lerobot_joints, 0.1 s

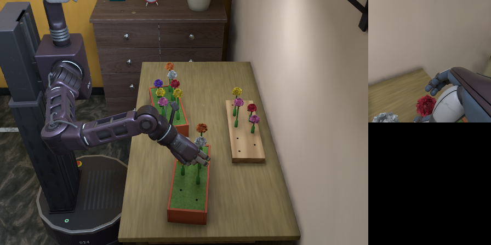R joints 134 85 -118 85 -102 60 -110, 512 -512 191, 47 36 -81, 57 -82 -3, 44, tips 13 11 104, 20 67 105, 6 68 105, -8 34 52, -18 33 47. Torso joints 522. Base. Camera 402 -1257 965, 6 76 -65, 100 -8 0
{"j1.pos": 134.0, "j2.pos": 85.2, "j3.pos": -117.9, "j4.pos": 85.4, "j5.pos": -101.8, "j6.pos": 59.9, "j7.pos": -110.3, "grip.pos": 55, "thumb_x.pos": 13.0, "thumb_y.pos": 10.9, "thumb_z.pos": 104.4, "index_x.pos": 19.8, "index_y.pos": 67.2, "index_z.pos": 105.0, "middle_x.pos": 5.8, "middle_y.pos": 67.9, "middle_z.pos": 104.7, "ring_x.pos": -8.1, "ring_y.pos": 34.1, "ring_z.pos": 52.4, "little_x.pos": -18.3, "little_y.pos": 33.2, "little_z.pos": 46.9, "t1.pos": 522.3, "forward.pos": 0.0, "left.pos": 0.0, "turn_left.pos": 0.0}

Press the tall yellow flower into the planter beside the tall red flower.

{"j1.pos": 134.4, "j2.pos": 84.7, "j3.pos": -117.3, "j4.pos": 85.0, "j5.pos": -101.5, "j6.pos": 60.8, "j7.pos": -110.4, "grip.pos": 55, "thumb_x.pos": 12.7, "thumb_y.pos": 11.1, "thumb_z.pos": 104.4, "index_x.pos": 19.7, "index_y.pos": 67.3, "index_z.pos": 105.0, "middle_x.pos": 5.8, "middle_y.pos": 68.4, "middle_z.pos": 105.1, "ring_x.pos": -8.1, "ring_y.pos": 34.2, "ring_z.pos": 53.6, "little_x.pos": -18.2, "little_y.pos": 33.3, "little_z.pos": 47.3, "t1.pos": 522.3, "forward.pos": -0.1, "left.pos": -0.1, "turn_left.pos": 0.0}
